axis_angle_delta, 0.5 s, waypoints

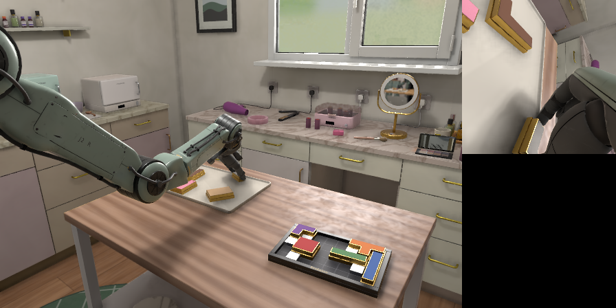R 846 -127 30, 37 -31 -87, 65 76 0, 27, tips 20 24 148, 20 88 150, 8 52 80, -13 49 72. Base. Camera -239 -572 520, 87 37 -33, 39 -92 -3

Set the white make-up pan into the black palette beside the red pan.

position: -1.8 -1.2 2.6; rotation: 0.02 -0.05 -1.00 2.5; gripper: 1.2; thumb: 0.1 1.5 -0.2; index: 0.2 -1.4 -0.3; middle: 0.0 0.1 -0.3; ring: 0.0 0.2 -0.4
base: 0.0 0.0 0.0
